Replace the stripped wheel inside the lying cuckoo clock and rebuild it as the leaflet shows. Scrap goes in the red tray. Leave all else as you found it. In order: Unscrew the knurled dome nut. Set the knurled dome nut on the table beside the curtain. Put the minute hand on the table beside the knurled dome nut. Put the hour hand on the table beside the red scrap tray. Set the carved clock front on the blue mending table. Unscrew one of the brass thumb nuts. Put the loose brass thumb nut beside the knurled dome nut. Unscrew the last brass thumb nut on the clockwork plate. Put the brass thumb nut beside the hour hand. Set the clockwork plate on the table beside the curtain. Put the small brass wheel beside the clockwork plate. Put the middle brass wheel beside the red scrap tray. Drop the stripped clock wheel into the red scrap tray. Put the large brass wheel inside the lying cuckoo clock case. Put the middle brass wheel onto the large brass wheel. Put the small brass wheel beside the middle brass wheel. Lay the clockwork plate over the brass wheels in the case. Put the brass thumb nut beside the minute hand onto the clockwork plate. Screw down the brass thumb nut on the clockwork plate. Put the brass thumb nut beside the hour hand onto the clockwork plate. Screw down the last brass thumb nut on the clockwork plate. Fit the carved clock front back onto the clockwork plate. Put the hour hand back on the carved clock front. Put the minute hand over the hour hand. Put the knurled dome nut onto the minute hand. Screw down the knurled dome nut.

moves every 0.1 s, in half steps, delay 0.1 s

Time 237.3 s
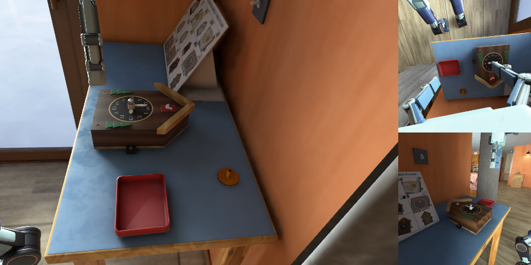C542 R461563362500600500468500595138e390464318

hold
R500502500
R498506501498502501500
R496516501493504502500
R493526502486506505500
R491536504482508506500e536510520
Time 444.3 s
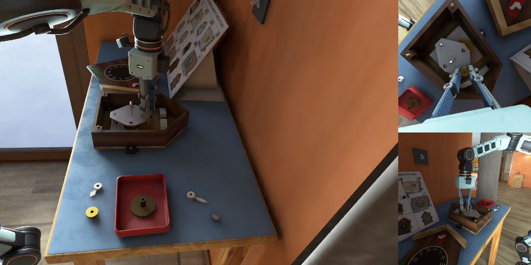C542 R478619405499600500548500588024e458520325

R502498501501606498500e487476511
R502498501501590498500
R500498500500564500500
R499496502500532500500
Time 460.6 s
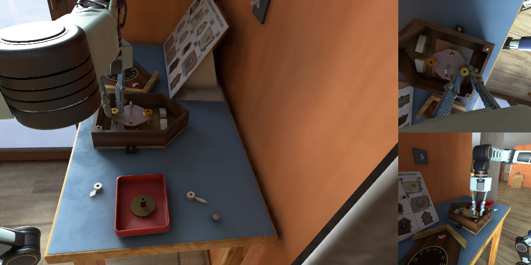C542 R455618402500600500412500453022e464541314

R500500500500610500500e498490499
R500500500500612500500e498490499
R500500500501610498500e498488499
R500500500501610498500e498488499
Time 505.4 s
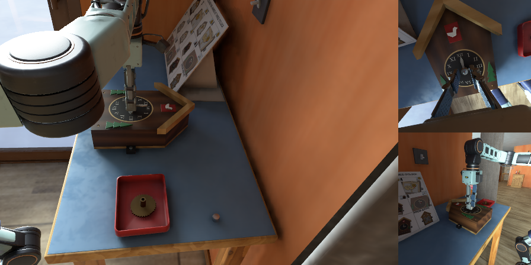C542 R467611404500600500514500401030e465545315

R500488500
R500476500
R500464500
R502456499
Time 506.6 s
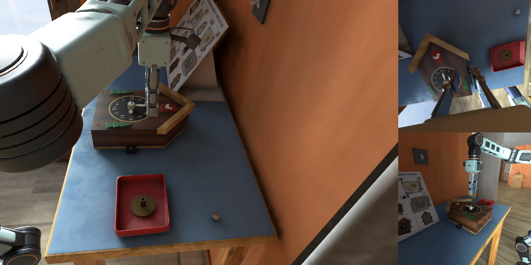C542 R485598382500600501520501402030e463540298

R567500418498494499500e490504446
R564500422500496500500e490504452
R567500420500496500500e489502456
R566500422498496499497e489500464
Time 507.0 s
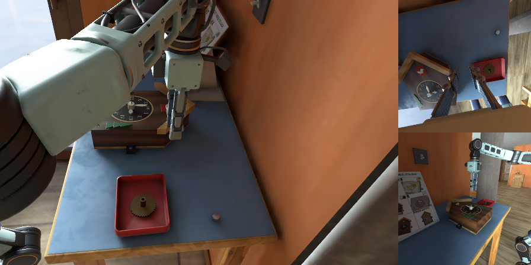C542 R501598362499600501524501403030e461541284

R567500420499496498500e490504466
R565500420501494498500e491500471
R565502420500494500500e490500475
R564506422498496499500e494502484
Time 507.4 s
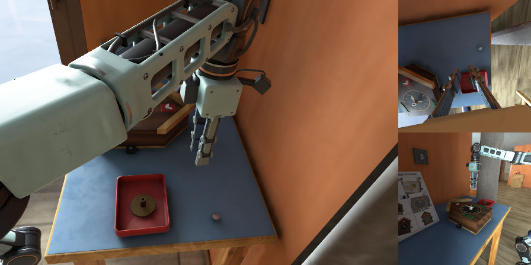C542 R516599344499600501528501404027e459542278

R554524436498496499500e497512489
R542548449499494498500e497526487
R525570469e501534490
R511578489501496498500e500540492
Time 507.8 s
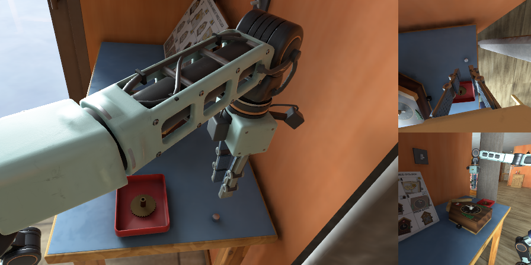C542 R525608332499600500531500405027e458547276

R502568499e500534494
R500550500e501526496
R500536500e502520501
R500530500
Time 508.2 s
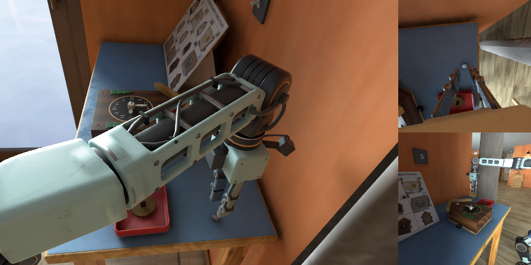C542 R526620332500600500532500405027e458553275

R500518500
hold
hold
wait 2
R502518501
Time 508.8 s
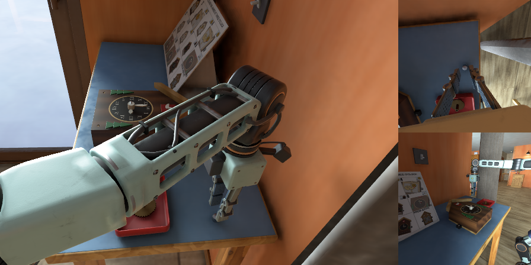C542 R526622332500600500532500405027e458554275

R502536501
R501540502
R501528502
R500516500
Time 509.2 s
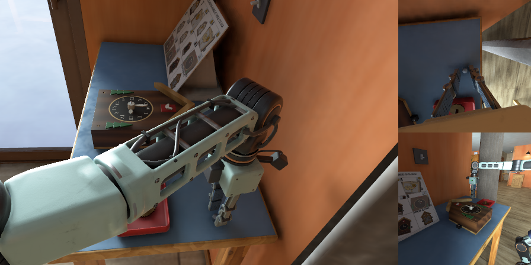C542 R526629332500600500532500405027e458557275

hold
hold
R500498500500498500473
Re501506502
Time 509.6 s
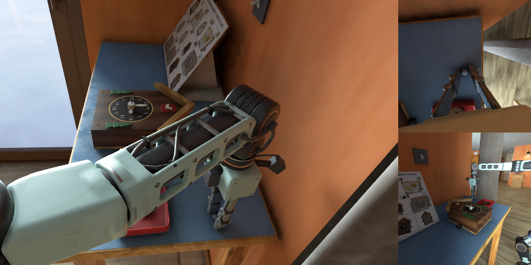C542 R526630332500600500532500405027e458557275

hold
hold
hold
hold
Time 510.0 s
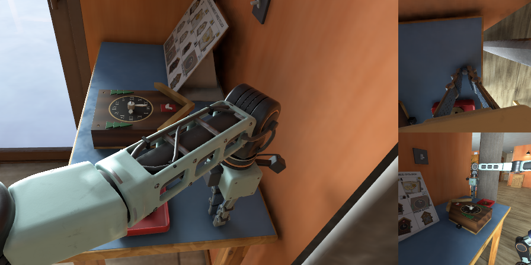C542 R526630332500600500533500406016e458558275

hold
hold
R500482500
R500460500
R500430500500494500500e502466501
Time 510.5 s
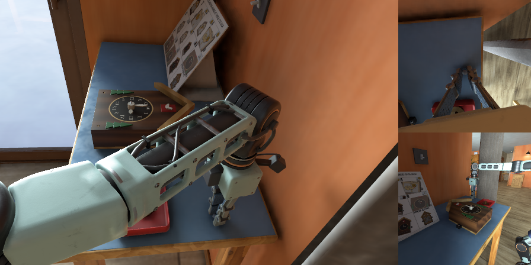C542 R526627332500600500533500406016e458555275

R500412500499486502500e501460504
R497402503499480502500e502452509
R491402512500478500500e503450511
R475424531498476499500
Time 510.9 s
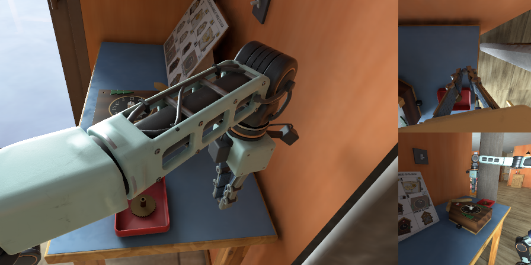C542 R526608333500600500543500410016e458545276

R460448549500474500500
R445476566499474502500e504488516
R436492576499476502500e506500518
R433500580499478502500e508504523
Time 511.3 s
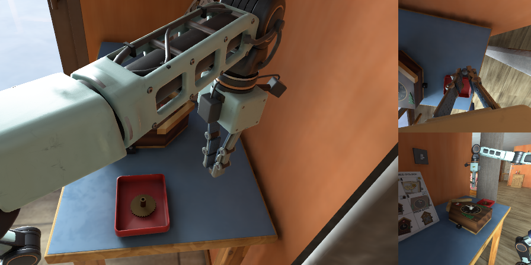C542 R516598345500600500560500420016e459542279

R433500580499478502500e509498529
R433500582502478501500e511500536
R431500581502476501500e512502540
R432500579501476502500e510500540
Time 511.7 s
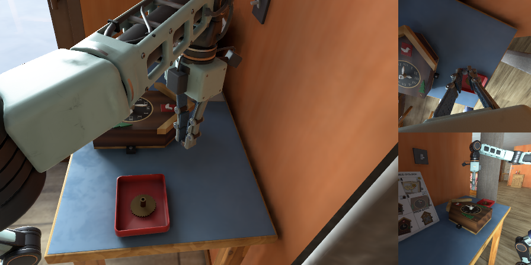C542 R501598363501600500573499431016e461541286

R433502580501478502500e511502546
R435502580500478500500e510500554
R433500582500478500500e509498560
R433500582500478500500e506498562
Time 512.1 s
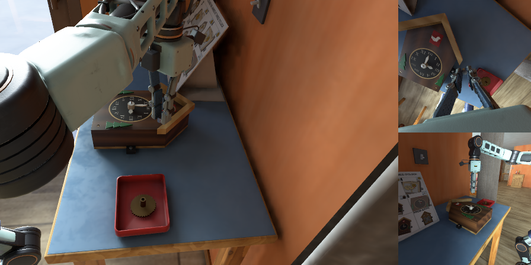C542 R486598380500600499584499445016e464541298

R433500580502476501500e505502561
R436500576502478501500e502502563
R440504571501480502500
R457516553499486502500
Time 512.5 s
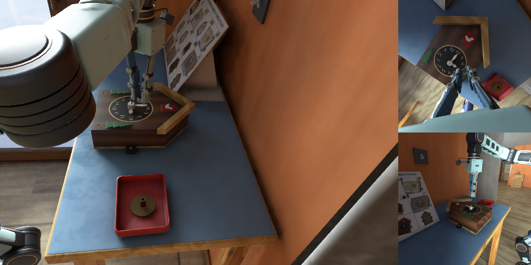C542 R472598398500600500592500460016e464541312

R475528531500492500500
R488532513502496501500
R497528503
R502516501e502514494
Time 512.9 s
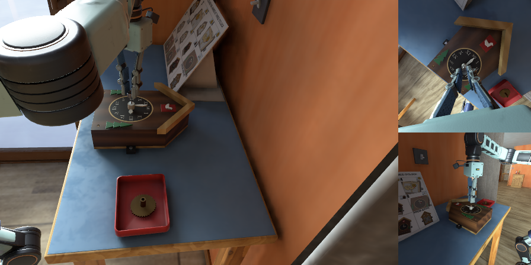C542 R467604404500600500594500466016e464543316

Re501510496
hold
hold
hold
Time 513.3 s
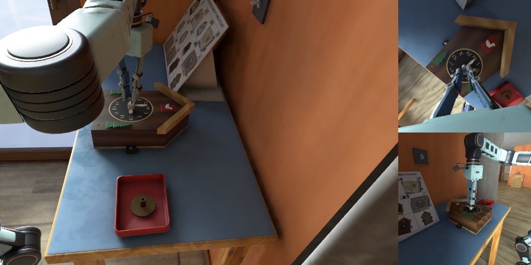C542 R467605404500600500594500465016e464544316

R500508500
R500514500
R500516500
R500514500
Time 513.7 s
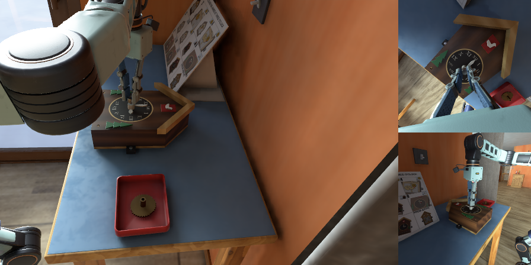C542 R467608404500600500594500466016e464545316

hold
R501506498
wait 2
R501506498500522500500
R501506498500550500500e501504498
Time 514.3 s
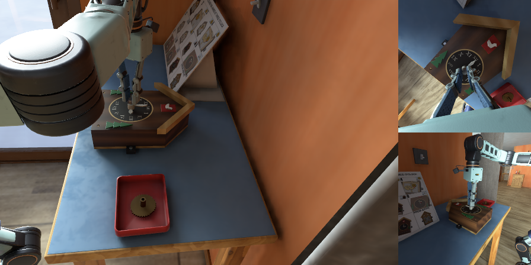C542 R467608404500600500593500464016e464545316

R501506498500578500500
R500506500500600500500e500500500
R500506500500610500500
R500506500500610500500e500498500
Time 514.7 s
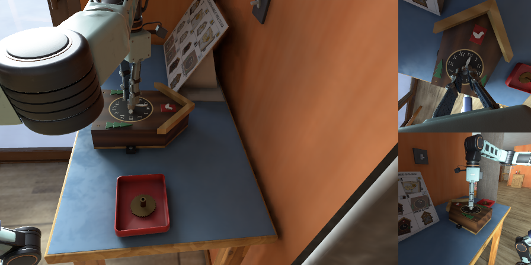C542 R467608404500600500554500416016e464544315

R500506500498612499500
R500504500500612500500e500498500
R499504502500612500500
R499504502500612500500e499496502
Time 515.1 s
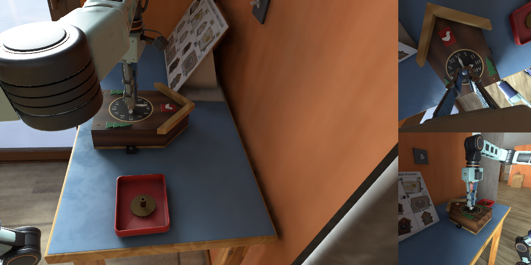C542 R467608404500600500474500403016e464543315

R499504502500612500500
R499504504500612500500e499494504
R499504504500612500500
R501504504500612500500e499494504
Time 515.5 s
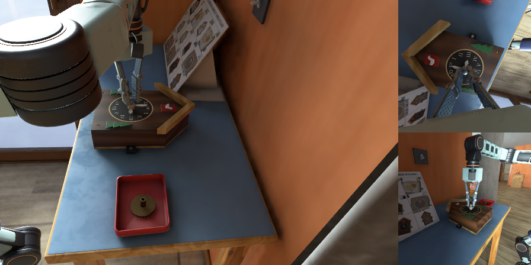C542 R467608403500600500411500454016e464540315

R501504504501612498500
R501502504501612498500e499490498
R503502505502612499500
R503502505502612499500e499490498
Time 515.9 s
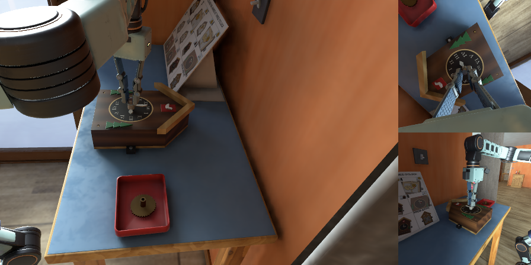C542 R467608403500600499406500535016e464538316

R503502505501612498500
R503502505501612498500e498490499
R503502505501612498500
R505502503501612498500e498486501
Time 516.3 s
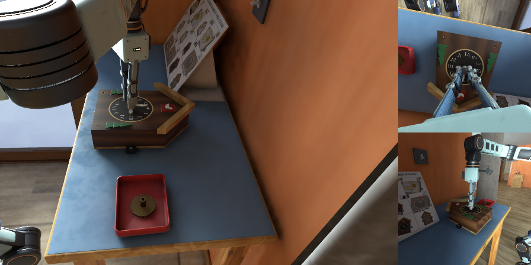C542 R467608404499600500464500593016e463535316

R505502503501610498500e498488501
R505500503501612498500e496484499
R505500503501612498500e495482503
R503500503499608498500
